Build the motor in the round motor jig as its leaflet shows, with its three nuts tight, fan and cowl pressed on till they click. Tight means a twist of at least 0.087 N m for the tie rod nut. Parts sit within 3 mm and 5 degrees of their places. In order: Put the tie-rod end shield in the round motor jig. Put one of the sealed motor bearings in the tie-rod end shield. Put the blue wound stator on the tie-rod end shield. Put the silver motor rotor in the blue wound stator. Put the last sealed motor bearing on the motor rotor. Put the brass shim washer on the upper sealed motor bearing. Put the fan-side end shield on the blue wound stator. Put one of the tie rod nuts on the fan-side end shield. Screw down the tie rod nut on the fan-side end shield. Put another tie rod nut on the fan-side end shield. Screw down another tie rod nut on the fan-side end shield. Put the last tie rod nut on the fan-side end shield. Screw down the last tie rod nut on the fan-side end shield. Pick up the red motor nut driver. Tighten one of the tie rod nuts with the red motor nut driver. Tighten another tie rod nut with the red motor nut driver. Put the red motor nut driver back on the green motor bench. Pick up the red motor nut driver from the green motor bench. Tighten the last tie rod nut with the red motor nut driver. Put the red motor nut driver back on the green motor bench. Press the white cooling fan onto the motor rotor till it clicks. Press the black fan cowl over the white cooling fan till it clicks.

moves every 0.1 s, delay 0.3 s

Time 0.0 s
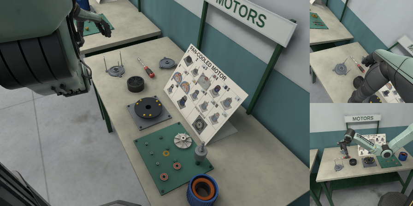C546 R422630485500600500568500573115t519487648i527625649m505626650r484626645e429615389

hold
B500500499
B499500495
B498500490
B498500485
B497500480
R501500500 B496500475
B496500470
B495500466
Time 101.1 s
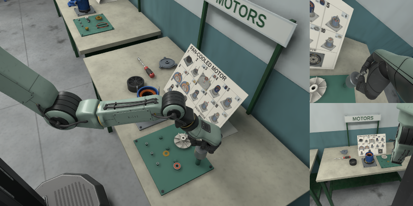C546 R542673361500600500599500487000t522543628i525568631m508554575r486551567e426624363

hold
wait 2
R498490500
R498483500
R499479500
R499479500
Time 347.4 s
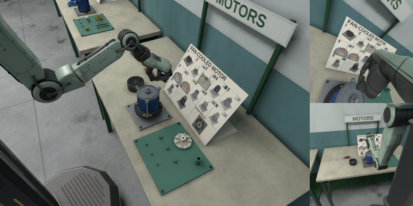C546 R502661442500600500600500506000t522545629i524567631m508554576r487552568e400626394

R500506500
R500514499
R499519498
R500520499
R500515499
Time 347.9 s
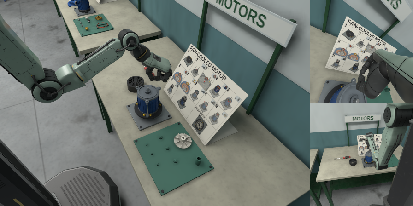C546 R502663442500600500600500506000t522545629i524567631m508554576r487552568e399626394

R499508500
R499504500
R500504500
R500504500
R500503500i501494497
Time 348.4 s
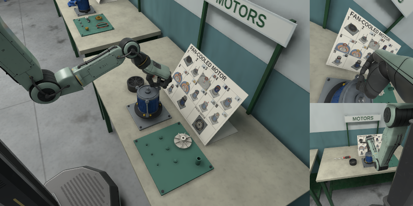C546 R502671442500600500600500506000t522545629i524567631m508554576r487552568e398626393

hold
Rt501508496
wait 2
R500502500500501500500t502509495i502492496
R500501500500504500500t502511494i502491495
R500501500499515501500i502490494
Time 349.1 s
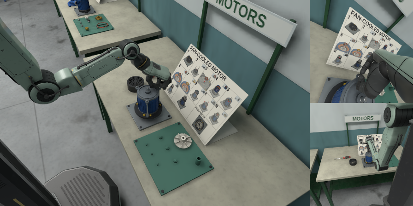C546 R502672442500600500600500506000t522544629i525567631m508554576r487552568e398626393

R499501501499526501500
R499501501500530500500t501512493
R499501501500533500500
R499501501499537500500
R499501501499539500500
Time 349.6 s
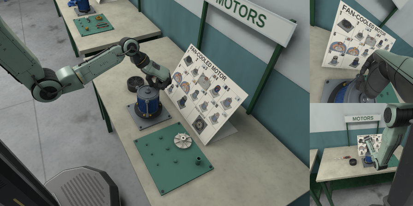C546 R502672442500600500598500479000t522544629i525567631m508554576r487552568e401625397

R500501501500540501500
R500501501500541501500
R500501501499541501500
R500501501499541501500
R501501501499540501500
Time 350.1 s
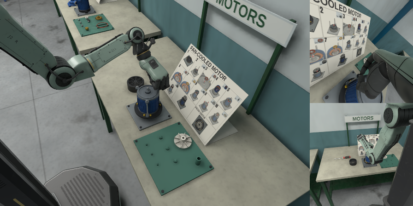C546 R501672442500600501560501420000t522544629i525567631m508554576r487552568e414618411

R501501501500539501500
R501501501500537500500
R501501501500536501500
R501500501500531501500t501508496i501493497
R501500500500516501500t500502499i500498499
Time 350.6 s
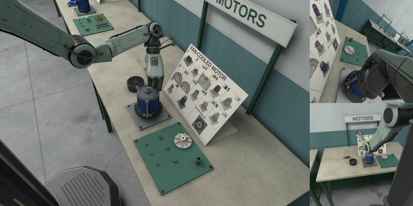C546 R500672443501600500489500401000t522544629i525567631m508554576r487552568e433603423

R501501499t500499500i500501500
R501501499500499500500
R501501499500493500500t501498500i500502500
R500500499500480501500
R500500499500469500500t500498500
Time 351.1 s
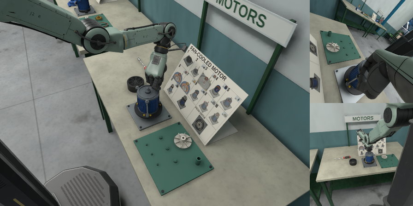C546 R501672443500600500456500410000t521544629i525568631m508554576r487552568e441595426

R499500499500464500500t500499500i500501500m500499504r500498504
R499500499500462500500m500498508r500497507
R500500498500461499500m500498509r500497508
R500500498500460499500m500500508r500499507
R501500499500459499500m500500503r500500505
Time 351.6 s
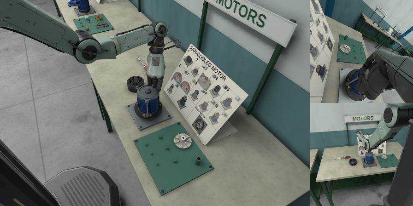C546 R501672443499600500504500400001t522542629i525570631m508553578r487550570e426609420

R501501499500459499500m500500503
R501500499500460499500m500500503r500500502
R501500499501460499500
R501500499501462499500
R501500499501465499500
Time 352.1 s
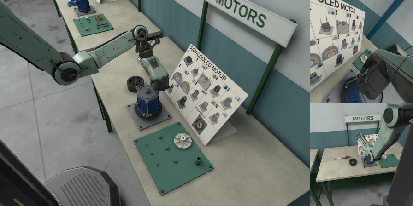C546 R501672442499600499572500431000t522541629i525570631m508552587r487549579e408621405

R501500500501467500500
R501500501501468500500t500501500i500499500
R501500500501479499500t500504500i500496500
Rt500505500i500495500
R500500500501500500500i500495500
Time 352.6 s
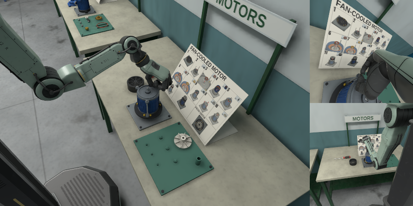C546 R502672442499600499600501492001t522542629i525570631m508552589r487548580e399626394

R500500500500503500500t500500499i500499499
R500501500500512500500t501503498i501496497m500500498r500500498
R500501500500523500500m500500497r500500497
R499500501500529500500t501505498i501496498m500500497r500500497
R499500501500533500500t501506498i501495498m500500497r500500497
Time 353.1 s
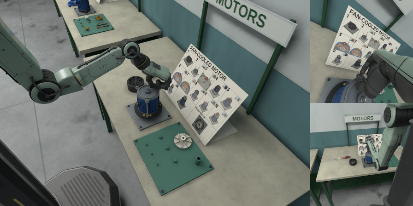C546 R502672442500600500600500500000t522544629i524567631m508552589r487548580e399626394

R499501501500536500500m500500497r500501497
R499501502499538500500t501507497i501494497m500500496r500501497
R500501502499539501500
R500501502500540501500t501508496i501493496m500500497r500501498
R500501502500541501500
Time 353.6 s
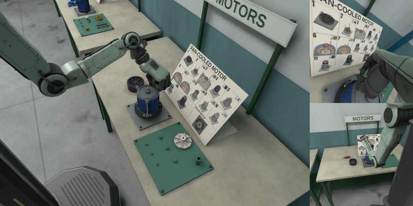C546 R501672442500600500582500443000t522544629i525567631m508552584r487549575e407622404

R501501502499541501500t501509496i501492496m500501497r500501498
R501500502499541501500
R501500502500540501500t502510495i502491496m500501498r500500498
R502501502500538501500
R502501501500536501500t502511494i502489494m500500498r500501498
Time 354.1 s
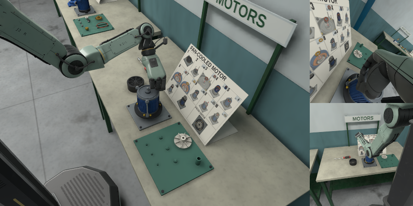C546 R500672442501600500520500402000t522544629i525567631m508553580r487550572e425610419

R502500501500532501500
R502500500500518501500
Rt502512494m500501498r500500498
R501500499501501500500
hold
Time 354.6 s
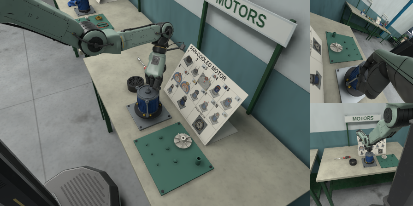C546 R500672443500600499456499410000t522544629i524567631m508553577r487551569e442594426

hold
R502500499501499500500t501508496i501493496
R502501499501498500500t500502499i500498499
R502501499500497500500t500499500i500501500
R502501499500495500500
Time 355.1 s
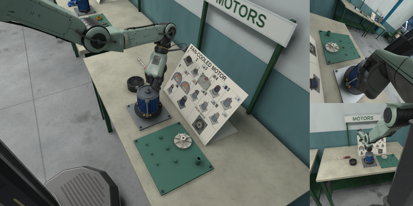C546 R500672443500600499455499411000t522544629i524567631m508554576r487551567e442595426

R501501499500483501500t501498500i500502500
R500500499500471501500
R499500499500465500500t500498500i499502500
R498500499500462499500i500502500m500499503r500499503
R499500499500460499500t500500499m500498508r500499506
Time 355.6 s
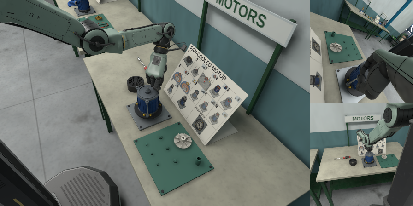C546 R501672443499600500473499404000t522543629i524569631m508554576r487551567e435601424

R501501498500459499500t500501500m500498509r500497508
R501501499500459500500m500499509r500498508
R501500499500459500500m500500506r500499506
R501500499501459499500
R501500499501460499500
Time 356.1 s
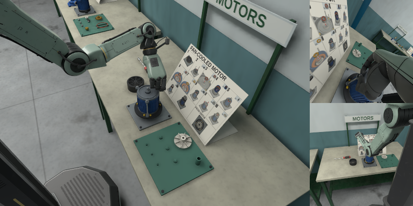C546 R501672442499600500545500410001t522542628i524571631m508552584r487549574e416617412

R501500499501461499500
R502500499501464499500
R501500500501467499500
R501500500501468499500
R501500500501476499500i500496500m500500501r500500501
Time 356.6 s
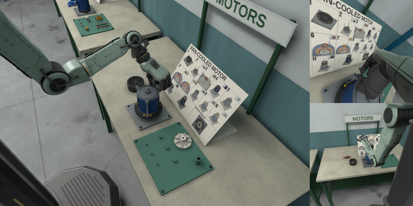C546 R502672442499600499594501465000t522542629i524571631m508552588r487549579e402625398

Ri500494500
hold
R500500500500502500500
R500501500500509500500t501503499i501497498r500500499
R499501500500521500500t501504498i501497497m500500497r500500497
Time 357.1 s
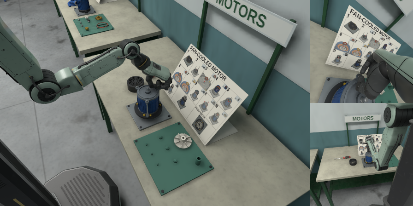C546 R502672442500600500600500504000t522542629i524567631m508552589r487549580e398626393

R498500500500529500500t501505498i501496497r500500496
R499500501500532500500m500500496
R499500501500535500500m500500497r500501497
R499500502499538500500t501505498i501495498m500500497
R500500502499539501500t501506497i501494497m500500497r500501497
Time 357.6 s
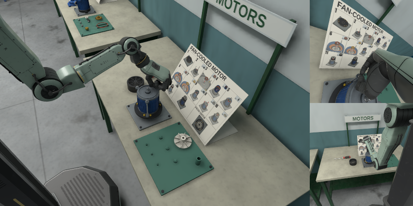C546 R502672441500600500596500471000t522543628i525566631m508552587r487549576e402625398

R500500502500540501500
R500500502500541500500t501508497i501493497m500501497r500500498
R501500502499541501500
R501500502499541501500t501509496i501492496m500501498r500501498
R502501502500540501500
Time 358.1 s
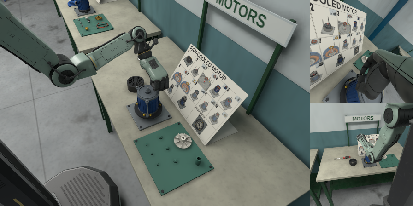C546 R501672442500600501551501414000t522543629i525566631m508552582r487550573e416617413

R502501502500538501500t502510495i502491495m500500498r500501498
R502500502500537501500
R502500501500534501500t501508496i501493496r500500499
R502500501500520501500t500503499i500497499m500500501
R503500500501505501500t500499500i500501500r500500501
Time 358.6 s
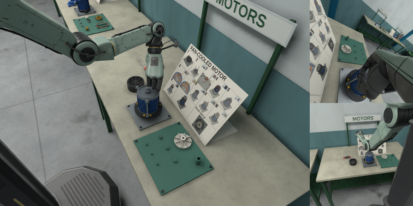C546 R500672443501600500479500402000t522543629i525566631m508553579r487551570e436600424

hold
R501501500501495500500t501498500i500501500
R500501500500483500500t500498500i500502500
R500500499500472500500t500498500m500500501
R499500499500466500500t500499500i500502500
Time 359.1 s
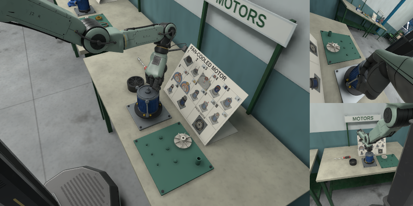C546 R501672443500600500457500410000t522543629i525567631m508553580r487551571e441596425

R499500499500463500500t500501500i499502500m500500502r500499502
R500500498500461500500m500499505r500498505
R501501498500460499500m500499506r500499506
R501501499500459499500m499499506r500499506
R500500499500459499500m499500503
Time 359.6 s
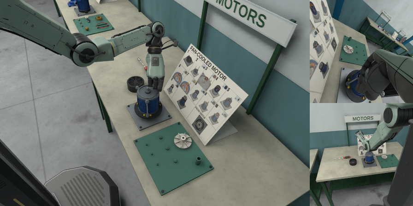C546 R501672442499600500514500401001t522541629i524570631m508553581r487550572e424611418

R500500499500459499500m500500502
R501501499501460499500
R502501499501461499500m500500502r500500501
R502500499501464499500
R501500500501467499500
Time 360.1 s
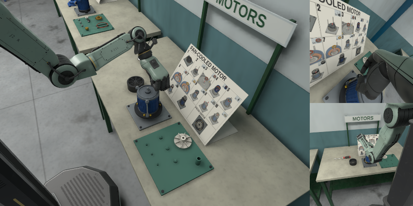C546 R501672442499600499579500439000t522542629i524571631m508552588r487549579e406623403

R501500500501468499500
R501500500501474499500i501496499
Ri501494499
hold
Ri500495500
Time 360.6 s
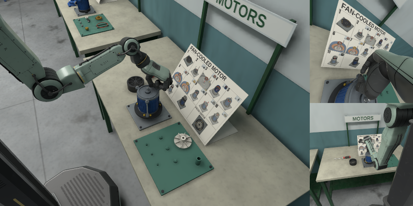C546 R502673442500600499600500499000t522542629i524571631m508552589r487549580e399626394

Rt501502499i500499499
Rt501504498i501497498m500500498r500500498
Rm500500497r500500497
Rt501504499i501496498m500500497r500500496
Rt500505499m500500496r500500497
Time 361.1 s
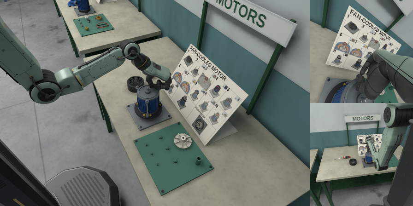C546 R502672442500600500600500504000t522543628i525566631m508552589r487549579e398626393

R499500500500506500500t500505498i500495497m500500496r500500497
R499500500500519500500t501506498i501494497m500500496r500500497
R499500500500528500500m500500496r500500497
R499500500499531500500t501506497i502493496m500500496r500501497
R499501501499534501500t500507497i501492496m500500496r500501497
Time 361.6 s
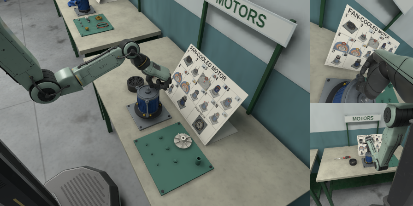C546 R502672442500600500600500491000t522543628i525567631m508552583r487549574e399626395

R499501501500537501500t500508496i501491495r500501497
R499501502500539500500m500501498
R500501502499540500500t501509496i502490495r500501498
R500500502499541501500t501510496m500501499
R500500502500541501500t501510495i502489494
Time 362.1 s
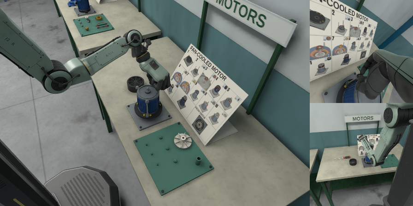C546 R501672442500600501573500431000t522543629i525566631m508552578r487550569e409621406

R501501502500540501500t501511495
R501501502500539501500
R501501502500538501500
R502501501500536501500m500501499r500501499
R502501501500535501500
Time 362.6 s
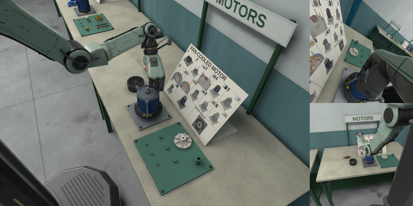C546 R500672442501600500505500400000t522543629i525566631m508553577r487551568e427608420

R502500501500525501500t501505497i501495497
Rt501500500i500499500m500499501r500499501
R502501500t500499500i500501500
R502501500501498501500
R501501500501488501500t500498500i500502500
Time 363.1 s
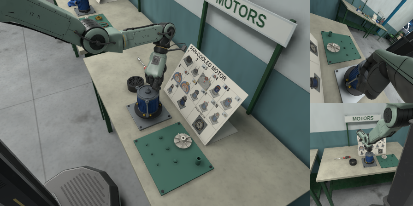C546 R500672443500600499456499410000t521543629i525567631m508554576r487552567e441595426

R500500499501475500500t500497500
R499500499500468500500t500498500i499502500
R499500499500464500500t501500500
R500500499500461499500i500502500m500499506r500498505
R500501498500460499500m500500507r500499506
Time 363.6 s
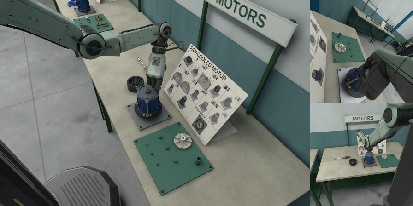C546 R501673443499600500486500401001t522541629i524569631m508553577r487551568e433603423

R500501498500460499500t500501500i500501499m500500507r500499507
R501500499500459499500m500500506r500499506
R501500499500458499500m500499504r500499505
R501500499500460499500m500500503
R501500499501461499500m500500502
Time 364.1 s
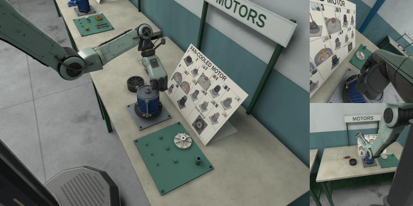C546 R501673442499600500558500418001t522542629i524571631m508553585r487549576e414618410

R501500499501462500500
R501500499501465499500
R502500500501467499500
R501500500501470499500t500502500i500499500r500500501
R501500500501483499500t500505500i501495500
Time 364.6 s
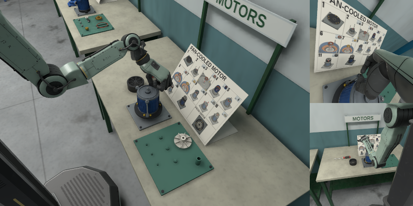C546 R502673442499600499597501477001t522542629i524571630m508552589r487548579e401625397

hold
R500500500501501500500t500499500i500495500
R500501500500505500500t500499499i500498500m500500501
R500501500500515500500t501504498i501496498m500500499r500500499
R499501500500526500500t501505498i501497498m500500498r500500497
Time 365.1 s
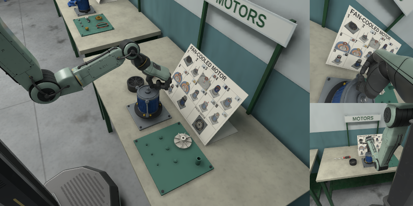C546 R502672442500600500600500504000t522544629i525567631m508552589r487548580e398626393

R499501500500531500500m500500497
R499501501500533500500t500506498i500496498m500500497r500500496
R499501501499536501500t501506497m500500496
R500501501499538501500t501507497i501495497r500501497
R500501501499540500500i501494497m500500497r500501497
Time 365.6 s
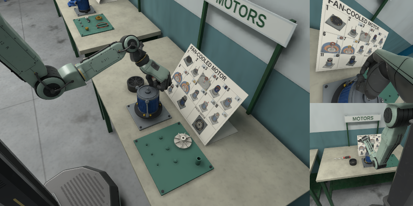C546 R501672442500600501591500458000t522543629i525567631m508552586r487548577e403624399

R500501502499541500500t501508497m500501497
R501501502500541501500t501509496i501493496r500501497
R501501502500541501500m500501497
R501501501500541501500
R502501501500539501500t502510495i502491495m500500498r500501498
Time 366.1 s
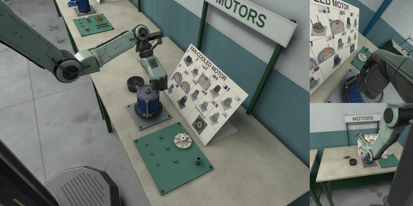C546 R501672442501600500538500407000t522543629i525567631m508553581r487550572e418615414

R502500501500537501500
R502500501500535501500t502511495i502490495m500500498r500501498
R502500500500528501500
R502500500501515501500
R502500499501504501500t502512494i502489494m500501498r500500499
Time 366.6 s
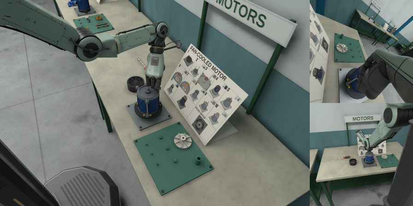C546 R500673443501600499467500406000t521544629i525567631m508553578r487551569e438599425

hold
hold
Rt501506497i501494497
R502501499500498500500t500501500i500499500m500499501
R502501499500497500500t500499500i500501500
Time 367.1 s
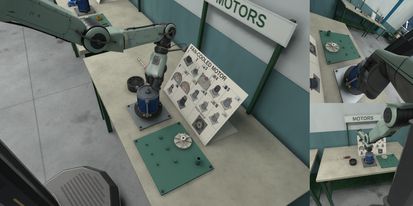C546 R500672443500600500455500411000t521544629i525567631m508554576r487551568e442594426

R502501499501495500500
R501501499501484500500t501498500i500502500
R500501499500472500500i500502500
R499500499500466500500t500498500
R499500499500463500500t500498500i500501500
R499501499500461500500t500499500i500502500m500500502r500499502
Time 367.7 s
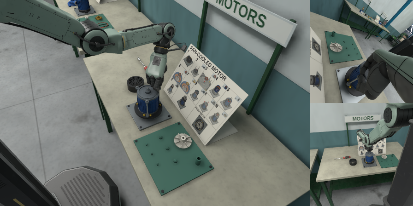C546 R501673443500600500472500404000t521542629i525568631m508553577r487551568e435601423

R500501499500460499500t501501500m500499507r500499506
R501500499500459499500m500499509r500499506
R501500499500458499500m500499508r500499507
R501500499500458499500m500500505r500498505
R501500499501460499500
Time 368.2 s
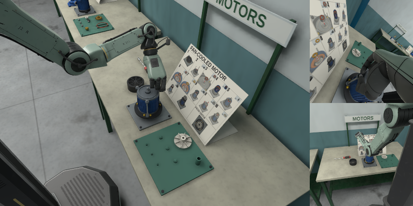C546 R501673442499600500543501410002t522541629i525571631m508552581r487550572e416617412

R502500499501461499500
R502500499501464499500r500500501
R501500500501466499500
R501500500501467499500
R501500500501475499500i500496500m500500502r500500502
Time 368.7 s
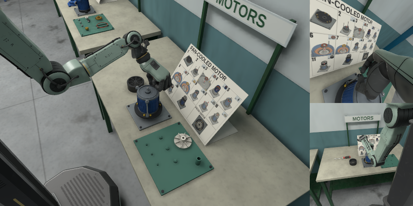C546 R502673442499600499593501464001t522542629i525571631m508552588r487548578e402625398

Ri500494500
Rr500500501
R501500500500502500500i501494500
R500500500500508500500t500503499i500498498m500500499r500500499
R499501500500520500500t501505498i501497497m500500497r500500497
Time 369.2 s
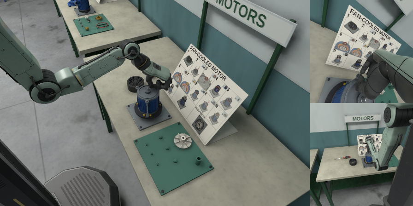C546 R502673442500600500600500504000t522542629i524567631m508552589r487548580e398626393

R498501500500529500500t501506498i501496497
R499500501500532500500m500500497r500500497
R499501501500534500500t501506498m500500497r500501497
R499501501499537500500t501507497i501494497m500500497
R500501502499539501500m500500497r500501497
